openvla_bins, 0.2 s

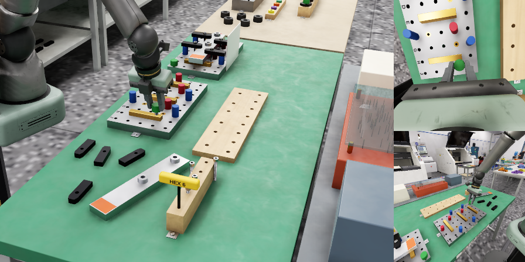R -115 -73 1417, 9 69 71, 93 21 -32, 25. Base. Camera 1547, 3 -87 -50

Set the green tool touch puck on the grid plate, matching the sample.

87 123 132 128 103 114 36 128 128 128
